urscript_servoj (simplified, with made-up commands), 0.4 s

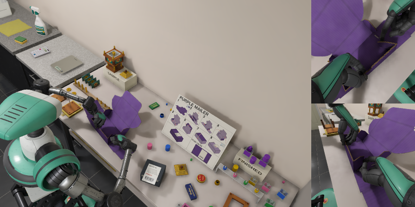R joints 37 39 -45 103 83 -63 -1, 413 -25 877, -41 35 -84, 65 76 0, 0, tips 33 78 94, 28 111 121, 5 40 64, -10 38 59, -22 37 55. L joints 69 57 -75 122 62 -82 56, 398 148 906, -37 3 -93, -92 13 37, 0, tips 15 -40 123, 19 -53 123, 4 -53 124, -12 -49 120, -27 -53 110. Torso joints 280. Base. Camera -49 -924 2267, 47 53 -71, 79 -62 5
right: servoj([0.6425, 0.6754, -0.7884, 1.7903, 1.4436, -1.1002, -0.0208])
right: rq_move(255)
right: set_thumb([0.033, 0.078, 0.094])
right: set_index([0.028, 0.111, 0.121])
right: set_middle([0.005, 0.040, 0.064])
right: set_ring([-0.010, 0.038, 0.059])
right: set_little([-0.022, 0.037, 0.055])
left: servoj([1.2025, 0.9957, -1.3137, 2.1320, 1.0878, -1.4252, 0.9809])
left: rq_move(255)
left: set_thumb([0.015, -0.040, 0.123])
left: set_index([0.019, -0.053, 0.123])
left: set_middle([0.004, -0.053, 0.124])
left: set_ring([-0.012, -0.049, 0.120])
left: set_little([-0.027, -0.053, 0.110])
set_torso([0.280])
set_base([0.000, 0.000, 0.0000])

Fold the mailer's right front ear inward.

right: servoj([0.7722, 0.5716, -0.8397, 1.6577, 1.5014, -1.2577, -0.2458])
right: set_thumb([0.033, 0.078, 0.095])
right: set_index([0.030, 0.111, 0.121])
left: servoj([1.1932, 0.9962, -1.3218, 2.1259, 1.0876, -1.4190, 0.9770])
left: set_thumb([0.018, -0.069, 0.108])
left: set_index([0.020, -0.039, 0.117])
left: set_middle([0.005, -0.047, 0.122])
left: set_ring([-0.012, -0.047, 0.120])
set_base([0.000, 0.000, -0.0001])
